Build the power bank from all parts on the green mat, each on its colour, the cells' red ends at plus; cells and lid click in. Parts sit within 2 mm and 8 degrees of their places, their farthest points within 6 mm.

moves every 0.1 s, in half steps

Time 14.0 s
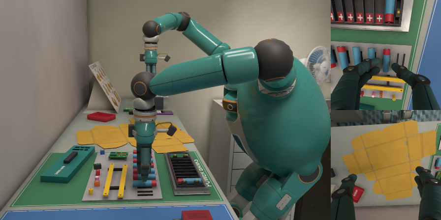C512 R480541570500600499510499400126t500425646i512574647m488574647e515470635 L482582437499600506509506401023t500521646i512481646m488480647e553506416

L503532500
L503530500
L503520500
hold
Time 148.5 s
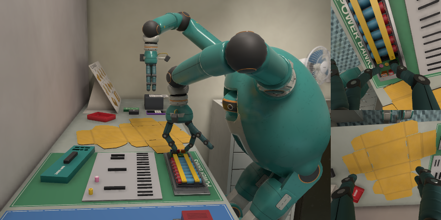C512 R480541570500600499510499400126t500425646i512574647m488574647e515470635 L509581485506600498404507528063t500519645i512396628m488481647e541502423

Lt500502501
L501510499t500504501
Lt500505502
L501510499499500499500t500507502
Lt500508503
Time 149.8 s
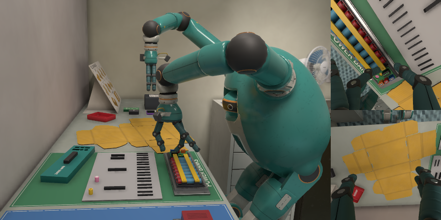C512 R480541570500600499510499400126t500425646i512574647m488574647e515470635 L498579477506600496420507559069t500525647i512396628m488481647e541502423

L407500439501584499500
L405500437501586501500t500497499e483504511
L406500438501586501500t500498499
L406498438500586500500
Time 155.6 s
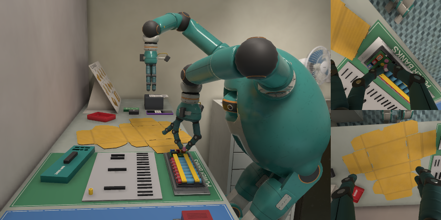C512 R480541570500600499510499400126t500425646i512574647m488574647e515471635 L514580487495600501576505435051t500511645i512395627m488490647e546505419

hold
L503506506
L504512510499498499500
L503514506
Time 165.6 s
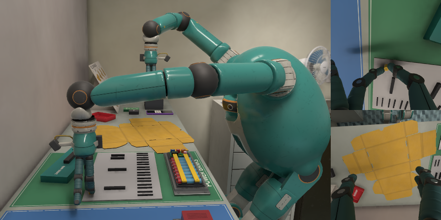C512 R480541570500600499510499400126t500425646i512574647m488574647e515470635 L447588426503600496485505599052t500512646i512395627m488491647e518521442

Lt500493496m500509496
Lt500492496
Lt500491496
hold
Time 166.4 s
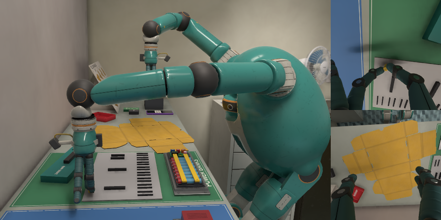C512 R480541570500600499510499400126t500425646i512574647m488574647e515470635 L447586426503600496485505599050t500510645i512395627m488490647e518520442

L501476501500498500500
L511472511500488500500
L524472524499472499500
L543476542497450497500
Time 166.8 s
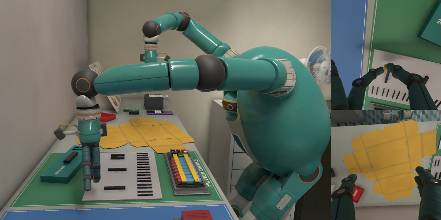C512 R480541570500600499510499400126t500425646i512574647m488574647e515470635 L450580430505600495470506595050t500510645i512395627m488490647e521516438

L560484559496432493500
L571490567496422493500e540466464
L575498572497414491500e537472469
L580500576499410490500e536474474
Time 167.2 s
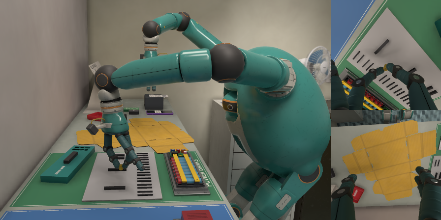C512 R480541570500600499510499400126t500425646i512574647m488574647e515470635 L467579445513599498421511561050t500510645i512395627m488490647e530509430

L580500579502408490500
L582500579504406490500
L584502577506404489500
L582500579507404490500
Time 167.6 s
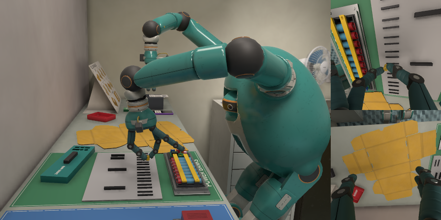C512 R480541570500600499510499400126t500425646i512574647m488574647e515470635 L485579462517598511402517495050t500510645i512395627m488490647e539505423

L582500579507406490500
L582500579509406492500e557484472
L584500580511404494500e560486475
L574500570510416496500e553492479
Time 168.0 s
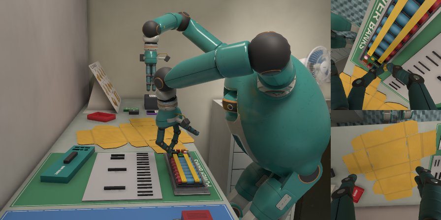C512 R480541570500600499510499400126t500425646i512574647m488574647e515470635 L504579479508596526429524434050t500510645i512395627m488490647e552502417

L559504554509436497500e540494486
L535504533507460499500
L514502514504482499500
hold
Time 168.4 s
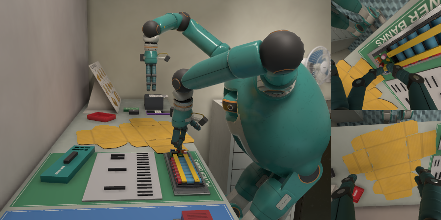C512 R480541570500600499510499400126t500425646i512574647m488574647e515471635 L510579485502595531448527419050t500510645i512395627m488490647e558501415

L499500501
hold
L501504499504500499500
L506512494513498502500
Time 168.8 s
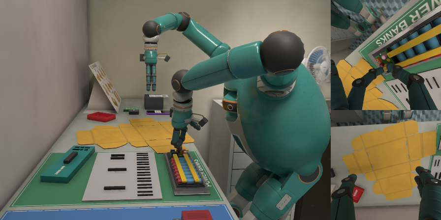C512 R480541570500600499510499400126t500425646i512574647m488574647e515470635 L510580485502594533448529420050t500510645i512395627m488490647e558501415

L506516492514498503500
L506516494
L501514499503500500500
L500510500
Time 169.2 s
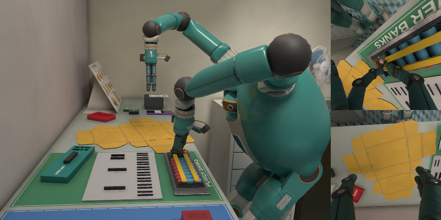C512 R480541570500600499510499400126t500425646i512574647m488574647e515470635 L511583484501592538448533421050t500510645i512395627m488490647e561503414

hold
hold
hold
L501504501
L501506501500498500500
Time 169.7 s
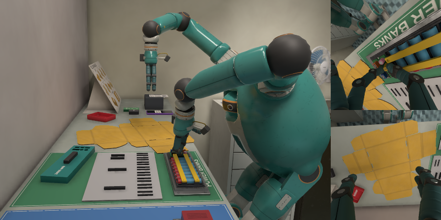C512 R480541570500600499510499400126t500425646i512574647m488574647e515470635 L511584485501592539448533421050t500510645i512395627m488490647e561503414

L501506499
hold
Lt500501501m500504499
Lm500507498
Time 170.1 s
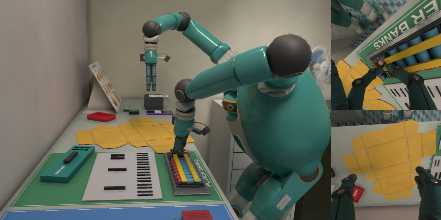C512 R480541570500600499510499400126t500425646i512574647m488574647e515470635 L511584484500592539449533421050t500509645i512395627m488489648e561503414

Lm500509497
Lt500499500
Lt500498499m500509496
Lt500496497m500509496
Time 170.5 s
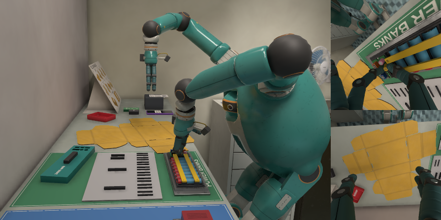C512 R480541570500600499510499400126t500425646i512574647m488574647e515470635 L511584484500592539449533421051t500510645i512395627m488490647e562503414

Lt500495497
Lt500501499m500505498
Lt500504499m500503498
L500502500t500506500m500501498
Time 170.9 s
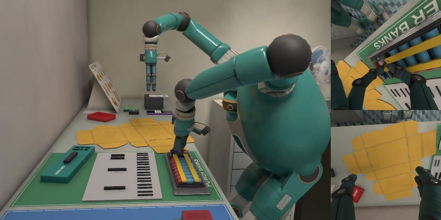C512 R480541570500600499510499400126t500425646i512574647m488574647e515471635 L511584484500592539449533421053t500513644i512395627m488491647e561503414

Lt500507501m500500499
Lm500497501
Lt500503502m500495502
Lt500501503m500497502
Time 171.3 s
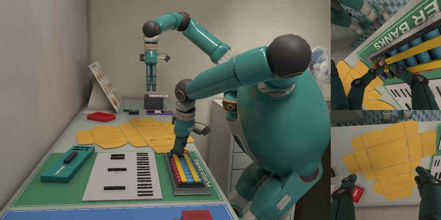C512 R480541570500600499510499400126t500425646i512574647m488574647e515470635 L511584485500592538449533421057t500516644i512395627m488488647e561503414

Lt500498503m500499501
Lt500497502m500501500
Lt500496501
Lt500496499
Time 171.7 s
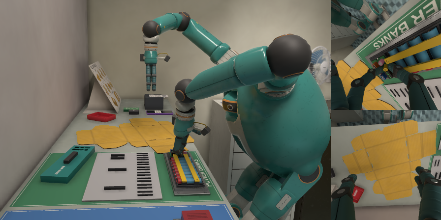C512 R480541570500600499510499400126t500425646i512574647m488574647e515470635 L511584484500592538449533421054t500512647i512395627m488487648e561503414

Lt500498497m500503499
Lt500503498m500504499
Lt500503497m500505498
Lt500504498m500506498
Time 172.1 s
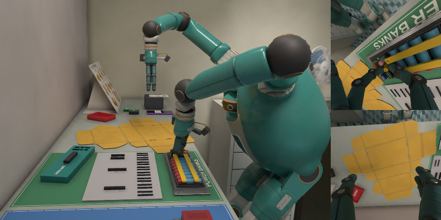C512 R480541570500600499510499400126t500425646i512574647m488574647e515470635 L511585485500592539449533421054t500514644i512395627m488490647e561503414

Lt500501500
Lt500500501m500501500
Lt500496501m500497501
Lt500495501m500494502
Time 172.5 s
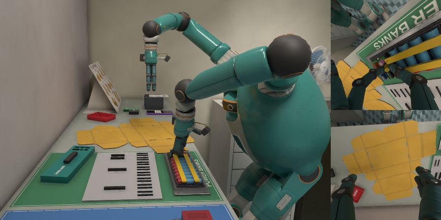C512 R480541570500600499510499400126t500425646i512574647m488574647e515470635 L511585484500592538449533421053t500513644i512395627m488490647e561503414

Lt500495501m500492502
L500498500t500497501i500501501m500493502
L501490496t500500501m500499500
L501482496494500500500t500503500m500503499
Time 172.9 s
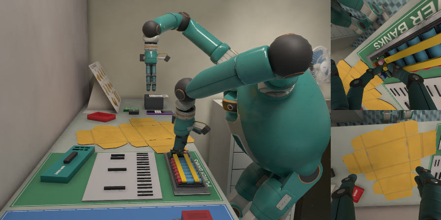C512 R480541570500600499510499400126t500425646i512574647m488574647e515470635 L511583484500593538449533421054t500511646i512396628m488484649e562503413

L500484497492500500500t500504500m500505499
L499494499496500499500t500503499
Lm500501499
L500500500
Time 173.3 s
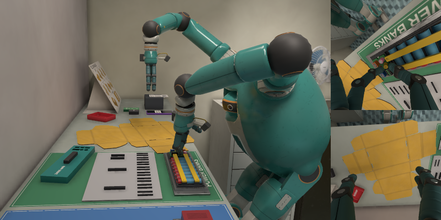C512 R480541570500600499510499400126t500425646i512574647m488574647e515470635 L511582483501594535449531420055t500514645i512396628m488488647e562502414

L501496513482502498500
L502488537452502494500
L501486541446500494500
L497496525470500498500
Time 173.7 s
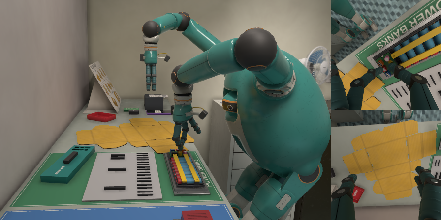C512 R480541571500600499510499400126t500425646i512574647m488574647e515470635 L511580489504600507449508415055t500514645i512396628m488487647e546500421

L500506508
L501510499500500500500
L501512499
L500512500
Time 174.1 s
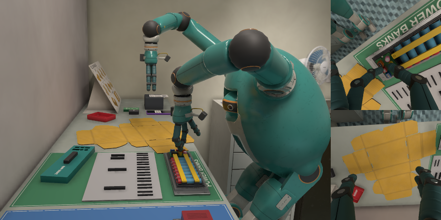C512 R480541570500600499510499400126t500425646i512574647m488574647e515470635 L511582489504600506449507414054t500513644i512396628m488487647e542500423

L500510500t500500501
L500510500t500501502
Lt500503503m500499500
Lt500504503
Lt500506504
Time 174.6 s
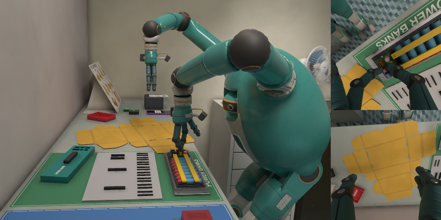C512 R480541570500600499510499400126t500425646i512574647m488574647e515470635 L511582489503600505449506414052t500511644i512396628m488487647e542501423

L501504501t500508504
L501494501t500509503
L500488500t500509502
L496484499t500504499
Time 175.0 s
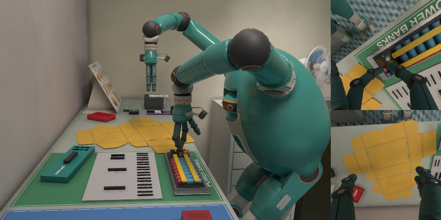C512 R480541570500600499510499400126t500425646i512574647m488574647e515471635 L511580489504600506449507414060t500518647i512396628m488487647e543500423

L489484497t500498498
L483486497t500496499e500488503
L482490498t500496499
hold
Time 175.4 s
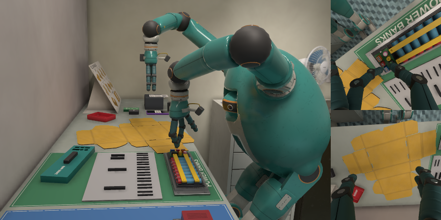C512 R480541570500600499510499400126t500425646i512574647m488574647e515470635 L508577489504600506449507414057t500516646i512396628m488487647e543498423

hold
Lt500499500
hold
Lt500502501i500502501m500497501
Lt500517505i500509507m500483504
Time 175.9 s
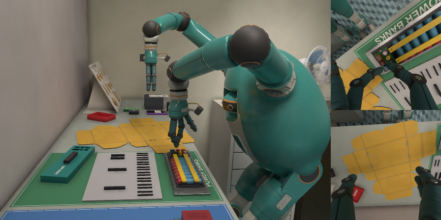C512 R480541570500600499510499400126t500425646i512574647m488574647e515470635 L508577489504600506449507414057t500515646i512398630m488485647e543498423

Lt500536506i500518513m500461505
Lt500553500i500522513m500449500
Lt500543496i500515508m500457496
Lt500528494i500510504m500472494
